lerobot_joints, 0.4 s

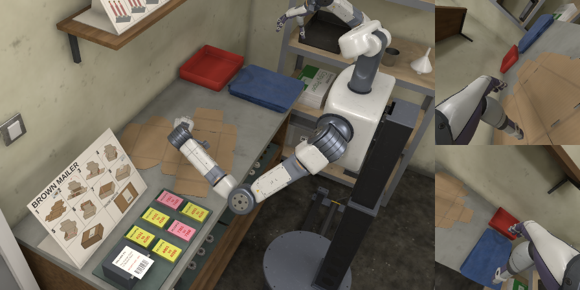R joints 70 84 -31 120 -93 94 -147, 432 -390 423, 0 0 -100, 100 0 0, 96, tips 15 -12 123, 21 106 124, 4 106 125, -13 107 122, -28 104 102. L joints 36 28 -18 84 77 -70 -66, 636 170 145, 34 -24 -91, -21 92 -32, 96, tips 15 12 123, 21 -106 124, 4 -106 125, -13 -107 122, -28 -104 102. Torso joints 791. Base. Camera -47 1266 1346, 31 -65 -69, -88 -48 5
{"right_j1.pos": 69.8, "right_j2.pos": 84.0, "right_j3.pos": -30.9, "right_j4.pos": 119.9, "right_j5.pos": -93.3, "right_j6.pos": 94.3, "right_j7.pos": -147.0, "right_grip.pos": 100, "right_thumb_x.pos": 14.9, "right_thumb_y.pos": -12.0, "right_thumb_z.pos": 123.1, "right_index_x.pos": 21.1, "right_index_y.pos": 105.6, "right_index_z.pos": 124.2, "right_middle_x.pos": 3.9, "right_middle_y.pos": 106.3, "right_middle_z.pos": 125.3, "right_ring_x.pos": -12.5, "right_ring_y.pos": 106.7, "right_ring_z.pos": 121.6, "right_little_x.pos": -28.1, "right_little_y.pos": 104.4, "right_little_z.pos": 102.2, "left_j1.pos": 35.6, "left_j2.pos": 27.7, "left_j3.pos": -18.0, "left_j4.pos": 83.8, "left_j5.pos": 77.1, "left_j6.pos": -70.4, "left_j7.pos": -65.9, "left_grip.pos": 100, "left_thumb_x.pos": 15.0, "left_thumb_y.pos": 12.0, "left_thumb_z.pos": 123.1, "left_index_x.pos": 21.1, "left_index_y.pos": -105.6, "left_index_z.pos": 124.2, "left_middle_x.pos": 4.0, "left_middle_y.pos": -106.2, "left_middle_z.pos": 125.3, "left_ring_x.pos": -12.6, "left_ring_y.pos": -106.9, "left_ring_z.pos": 121.5, "left_little_x.pos": -28.1, "left_little_y.pos": -104.4, "left_little_z.pos": 102.2, "t1.pos": 791.0, "forward.pos": 0.0, "left.pos": 0.0, "turn_left.pos": 0.0}

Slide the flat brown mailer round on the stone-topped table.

{"right_j1.pos": 69.7, "right_j2.pos": 84.0, "right_j3.pos": -30.9, "right_j4.pos": 120.0, "right_j5.pos": -93.4, "right_j6.pos": 94.2, "right_j7.pos": -147.0, "right_grip.pos": 100, "right_thumb_x.pos": 14.9, "right_thumb_y.pos": -12.0, "right_thumb_z.pos": 123.1, "right_index_x.pos": 21.1, "right_index_y.pos": 105.6, "right_index_z.pos": 124.2, "right_middle_x.pos": 3.9, "right_middle_y.pos": 106.3, "right_middle_z.pos": 125.3, "right_ring_x.pos": -12.6, "right_ring_y.pos": 106.7, "right_ring_z.pos": 121.6, "right_little_x.pos": -28.1, "right_little_y.pos": 104.4, "right_little_z.pos": 102.2, "left_j1.pos": 27.2, "left_j2.pos": 28.9, "left_j3.pos": -11.0, "left_j4.pos": 83.8, "left_j5.pos": 78.6, "left_j6.pos": -66.8, "left_j7.pos": -82.8, "left_grip.pos": 100, "left_thumb_x.pos": 15.0, "left_thumb_y.pos": 12.0, "left_thumb_z.pos": 123.1, "left_index_x.pos": 21.1, "left_index_y.pos": -105.6, "left_index_z.pos": 124.2, "left_middle_x.pos": 4.0, "left_middle_y.pos": -106.2, "left_middle_z.pos": 125.3, "left_ring_x.pos": -12.6, "left_ring_y.pos": -106.9, "left_ring_z.pos": 121.5, "left_little_x.pos": -28.1, "left_little_y.pos": -104.4, "left_little_z.pos": 102.2, "t1.pos": 791.2, "forward.pos": 0.0, "left.pos": 0.1, "turn_left.pos": 0.0}
